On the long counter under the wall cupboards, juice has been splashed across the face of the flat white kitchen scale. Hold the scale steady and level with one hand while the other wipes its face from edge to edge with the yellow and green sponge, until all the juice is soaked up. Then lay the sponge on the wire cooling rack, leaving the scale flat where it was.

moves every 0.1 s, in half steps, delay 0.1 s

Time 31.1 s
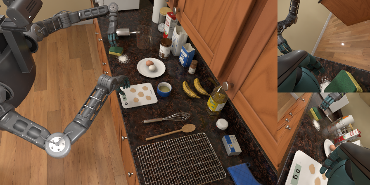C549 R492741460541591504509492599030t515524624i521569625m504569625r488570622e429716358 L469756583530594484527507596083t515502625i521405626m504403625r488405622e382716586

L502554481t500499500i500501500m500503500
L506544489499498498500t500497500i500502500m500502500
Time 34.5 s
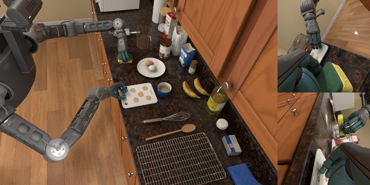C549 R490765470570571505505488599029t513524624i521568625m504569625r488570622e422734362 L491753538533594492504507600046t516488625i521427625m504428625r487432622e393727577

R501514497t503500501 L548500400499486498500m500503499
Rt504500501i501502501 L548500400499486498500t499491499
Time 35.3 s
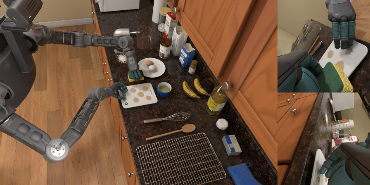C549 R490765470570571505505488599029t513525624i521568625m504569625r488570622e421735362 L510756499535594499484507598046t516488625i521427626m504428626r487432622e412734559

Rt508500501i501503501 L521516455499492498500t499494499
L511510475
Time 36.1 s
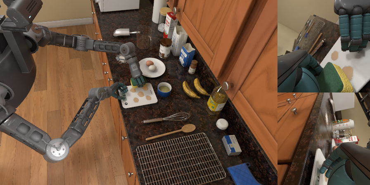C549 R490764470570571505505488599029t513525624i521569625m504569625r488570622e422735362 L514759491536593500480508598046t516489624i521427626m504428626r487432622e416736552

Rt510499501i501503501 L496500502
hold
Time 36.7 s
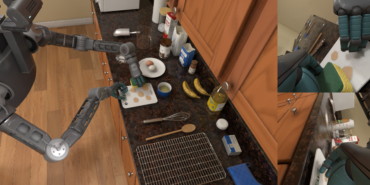C549 R491764470570571505505488599030t514525624i522570626m504569625r488570622e422735362 L514759491536593500480508598046t516489624i521427626m504428626r487432622e416736552

L508508498
Ri500501500 L521514497501500502500
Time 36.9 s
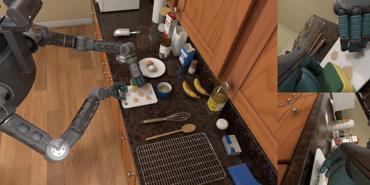C549 R491764470570571505505488599030t514525624i521571626m504569625r488570622e422735362 L514759491536593500480508598046t516489624i521427626m504428626r487432622e416736552

L535524495
L543532493501502502500
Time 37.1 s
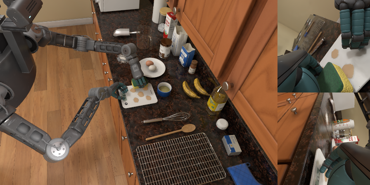C549 R491764470570571505505488599031t514524624i521571625m504569625r488570622e422735362 L517761490535593500480507598046t516489624i521427626m504428626r487432622e417735551

Rt507499501 L535534490
Rt503504500i500497500m500499500 L525528486
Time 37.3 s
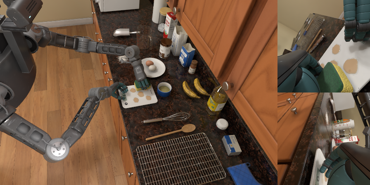C549 R491764470570571505505488599031t514524624i521571625m504569625r488570622e422735362 L521765490535594500480507598046t516489624i521427626m504428626r487432622e420735547

Rt502509499i500494499m500498499 L514518478
R499516498t502511498i500493499m500497499 L509514467
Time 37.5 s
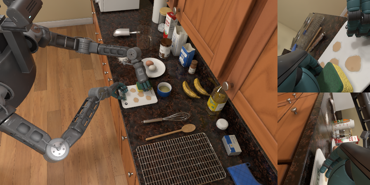C549 R490764471570571505505488599030t513525624i521571626m504568625r488570622e422735362 L523766488535594500481507598047t515490624i521428626m504428626r487432622e422735544

Rt502507499m500499500 L508512456t501491500
Rt502500500i500497500 L510512447t502488500i500503499
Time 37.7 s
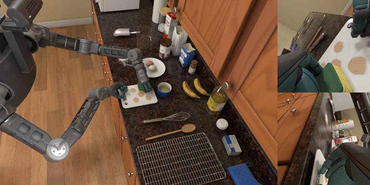C549 R491765471570571506505487599020t514533623i520568625m504567624r488570622e422735362 L525766485535594501480506598048t513491624i521428626m504428626r487432622e423734542

Rt501496501i501498500m500501500 L510512445t502486500i500504499m500502499
Rt501495501i501499500m500501500 L510510445t503484499i500504499m500503499
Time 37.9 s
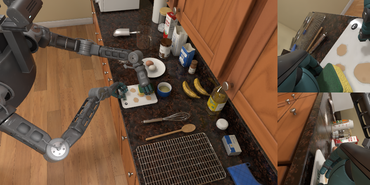C549 R490765471570571506505487599019t514533623i520568625m504567625r488570622e421735362 L526766480535594501480506598048t512492624i521429625m504428626r487432622e425734538

Rt501495501i501500500 L509510447t503482499i500504499
Rt501495501m500501500 L508510450t503484499
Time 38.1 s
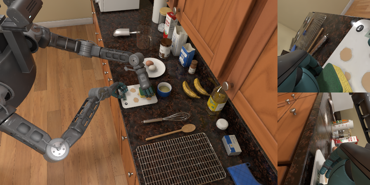C549 R491765471570571506505487599021t514532623i520568625m504568625r488570622e421735362 L528766474535594501480506598044t512489624i521430625m504429625r487432622e428733533

Rt501495501 L505510454t503487500i500502500
Ri501500500 L504510456t503490500i500501500m500501500
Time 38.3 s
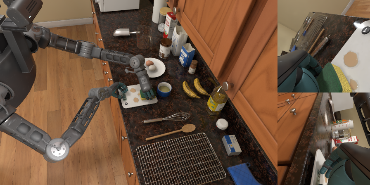C549 R491765471570571506505487599022t514531623i520568625m504568625r488570622e421735362 L528766470535594501480506598043t512487624i521431625m504429625r487432622e429733531

Rt502495501 L497504461496502502500t503491500
L487498467498506501500t503491500i500501500
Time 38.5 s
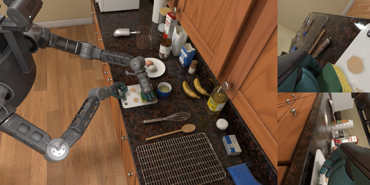C549 R491765471570571506505487599023t513531623i520569625m504568625r488570622e421735362 L529766467535594501481506598044t512488624i521430625m504429625r487432622e430732528

L467490476497510499500t503492500i500501500
L451486485499514498500i500501500
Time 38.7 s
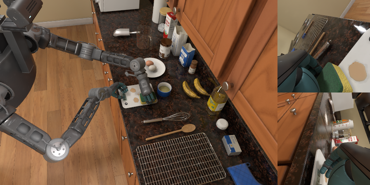C549 R491765471570571506505487599024t513530623i520569625m504568625r488570622e421735362 L527766463535594500483506598044t515487625i521429626m504428626r487432622e430732527

L443494496499516498500t500494500
L446506499499514498500m500501499
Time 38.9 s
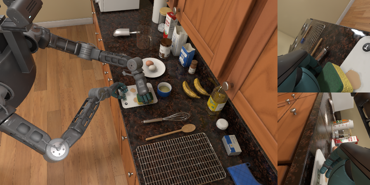C549 R491765471570571506505487599024t513530623i520569625m504568625r488570622e421735362 L522764462536593498488507599045t516488625i521428626m504428626r487432622e428734529

Rt502496501 L459516502497510499500
L475518507
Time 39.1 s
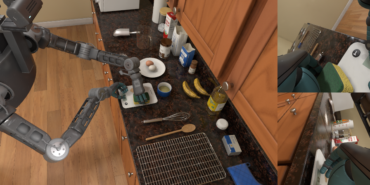C549 R491765471570571506505487599024t513530623i520569625m504568625r488570622e421735362 L516765462537593495494508599046t516488625i521428626m504427625r487432622e425737534

L486516518500500500500m500502500
L487514528501496502500
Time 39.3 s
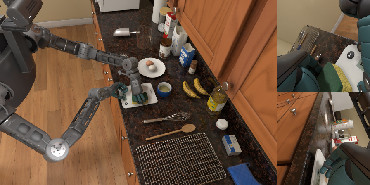C549 R491765471570571506505487599024t513530623i520569625m504568625r488570622e421735362 L515766464537593495494508599044t513486625i521427626m504427625r487431622e423738536

L485514543501494502500
L484512551501492502500
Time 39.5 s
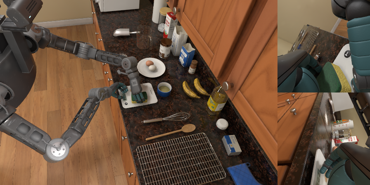C549 R491765471570571506505487599024t513529623i520570625m504568625r488570622e421735362 L514766466537593495493508599043t512485625i521427626m504427626r487431622e423738537

L483512554501492502500
L482512552501490502500t503497500
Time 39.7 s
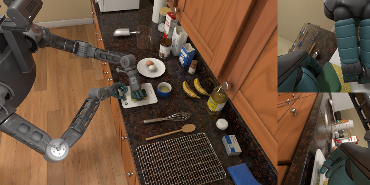C549 R491765471570571506505487599024t513529623i520569625m504568625r488570622e421735362 L513766471538593497490508599043t512485625i521427626m504427626r487431622e420739540

L484512551499492503500
L485512549499492503500
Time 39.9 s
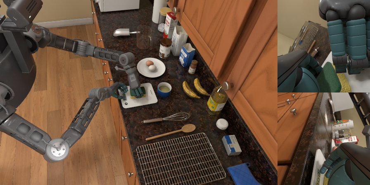C549 R491765471570571506505487599024t513529623i520569625m504568625r488570622e421735362 L512766476538593498487508599043t512485625i521427626m504427626r487431622e418740544

L486512546501492502500e478498532
L486510542501492502500e479496532
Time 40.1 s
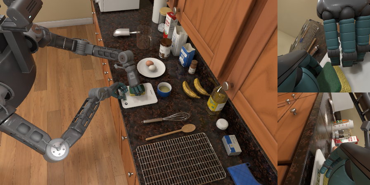C549 R491765471570571506505487599024t513529623i520569625m504568625r488570622e421735362 L511766480538593498485508599042t513484624i521427626m504427626r487431622e416740547

R497504495 L490502540499494503500
R498492492497502504500t502496501m500501500 L493488536499494503500
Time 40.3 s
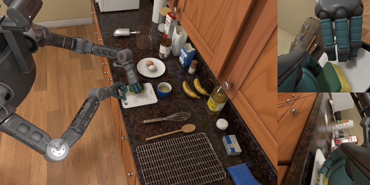C549 R491765471570571506505487599025t513529623i520569625m504568625r488570622e421735362 L510766484537593500483507598043t513485624i521427626m504427626r487431622e414739550

R493468481497500508500t502495501i501501500m500502500r500501500 L500464533
R490444469498500514500t501493501i500504501m500505501r500504500 L509438529500496500500
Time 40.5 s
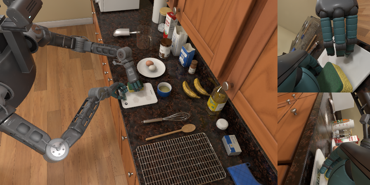C549 R490764470569572505506488599027t515526624i521569625m504569625r488570622e422734361 L509765488536593500481507598045t516487625i521427626m504427626r487431622e413739553

R485430449498500523500t500481501i500517501m500517501r500517500 L518418529
R477428436497500532500t500471500i500528500m500527501r500522501 L519412531498498501500
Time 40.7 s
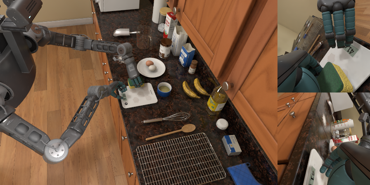C549 R488756465563578504507489599042t515519625i521576626m504576626r488576622e423728356 L511755492537593501480507598046t516488625i521427626m504427626r487431622e415735555

R472430429496500535500t500470499i500528499m500527501r500530500 L515428528
R473436433496500533500t500479498m500521499r500521499 L509450520
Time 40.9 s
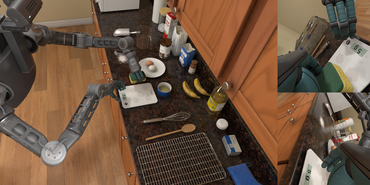C549 R485751459556583504507490599074t515503625i521592626m504591626r487590623e423725353 L512748494536593500479508597046t516488625i521427626m504427626r487431622e416733555

R480450448497500526500i500509498 L504476509501500502500
R486466465500500518500i500503499 L502492504
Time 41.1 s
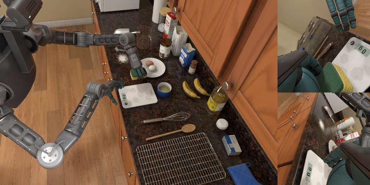C549 R482744453546588503508492599096t515489623i521603625m504604626r487605622e423719348 L513744496536593500479508597046t516488625i521427626m504427626r487431622e417731555

R492484482
R497496495500500504500
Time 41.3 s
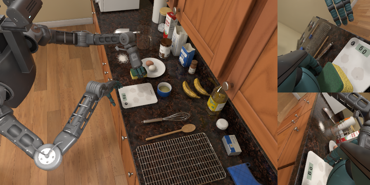C549 R480741450542591503509492599096t515488623i521606624m504606625r487606622e422717345 L513744496536593500479508598046t516488625i521427626m504427626r487431622e418730555

R500502500
hold
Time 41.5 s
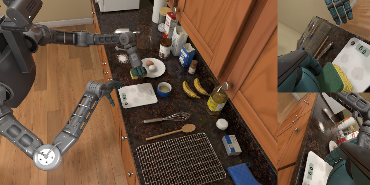C549 R480741450541591503509493599096t515488623i521606624m504606625r487606622e422716345 L513744496536593500479507598046t516488625i521427626m504427626r487431622e418730555

hold
R500500500
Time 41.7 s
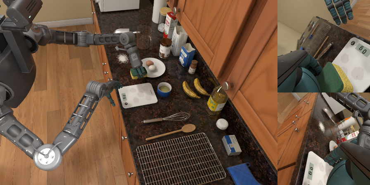C549 R480741450541591503509493599096t515488623i521606624m504606625r487606622e423716345 L513744496536593500479507598046t516488625i521427626m504427626r487431622e418730555

hold
L502500499
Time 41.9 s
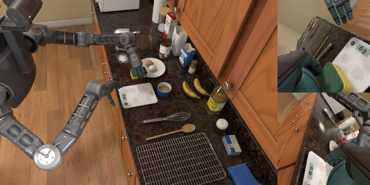C549 R480741450541591503509493599096t515488623i521606624m504606625r487606622e423716345 L513744496536593500479507598046t516488625i521427626m504427626r487431622e418730555

hold
hold
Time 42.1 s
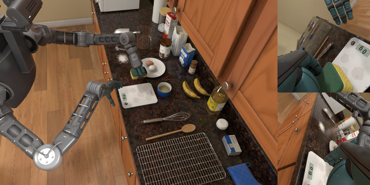C549 R480741450541591503509493599096t515488623i521606624m504606625r487606622e423716345 L513744496536593500479508598046t516488625i521427626m504427626r487431622e418730555

hold
B500500497
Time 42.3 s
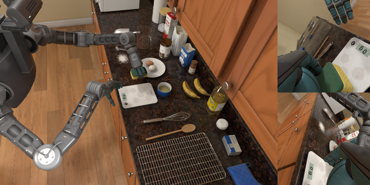C549 R480741450541591503509493599096t515488623i521606624m504606625r487606622e423716345 L513744496536593500479507598046t516488625i521427626m504427626r487431622e418730555

B500500489
B500500476
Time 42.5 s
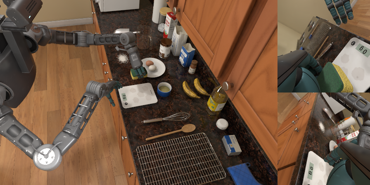C549 R480741449541591503509493599096t515488623i521606624m504606625r487606622e422716345 L514744495536593500480507598046t516488625i521427626m504427626r487431622e418730555

B500500461
B500500449
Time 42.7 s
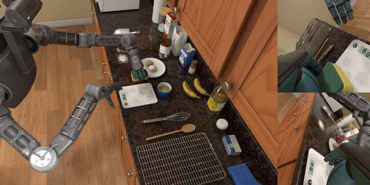C549 R480741444541591501513493599096t515488623i521606624m504606625r487606622e419716343 L515744489536593499483507598046t516488625i521427626m504427626r487431622e421730553

B500500438
B500500430
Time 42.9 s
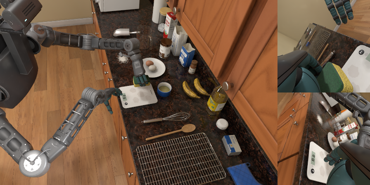C549 R479741434541591498521493598096t515488623i521606624m504606625r487606622e412716338 L518744476535593496491507599046t516488625i521427626m504427626r487431622e428730547

B500500424
B500500420
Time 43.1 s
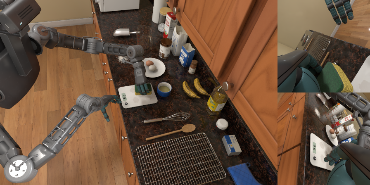C549 R477741421541591494530493595096t515488623i521606624m504606625r487606622e401716333 L520744458535593493501507600046t516488625i521427626m504427626r487431622e437730539

B500500419
B500500419
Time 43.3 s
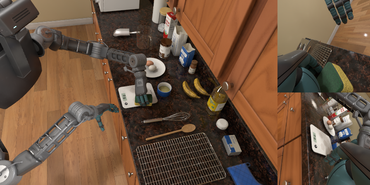C549 R473741406540591489541493591096t515488623i521606624m504606625r487606622e387716328 L519744439534594489513507599046t516488625i521427626m504427626r487431622e447730529

B500500423
B500500428
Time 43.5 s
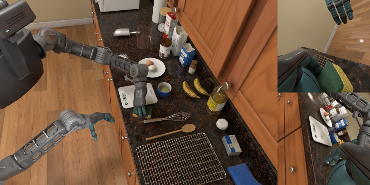C549 R467741392538591485551493586096t515488623i521606624m504606625r487606622e373716324 L517744419532594485524507597046t516488625i521427626m504427626r487431622e456730517

B500500437
B500500447
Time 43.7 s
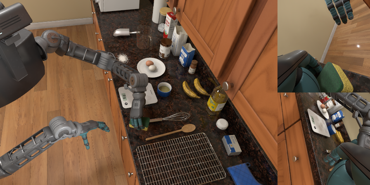C549 R461741381536591481560493580096t515488623i521606624m504606625r487606622e360716322 L513744402530594482533507594046t516488625i521427626m504427626r487431622e462730505

B500500458
B500500471
